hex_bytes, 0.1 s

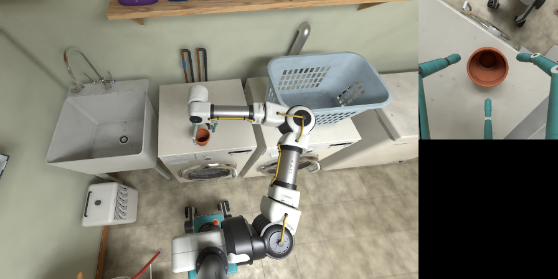R -46 805 420, 0 100 0, -99 0 -13, 120, tips 0 -66 199, 58 33 199, -58 33 199. Base. Head -8 65. Camera 874, 0 91 43, 100 0 0

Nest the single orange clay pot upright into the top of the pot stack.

8008028768008008005C68008288067C87E58068377E5806800800800800800
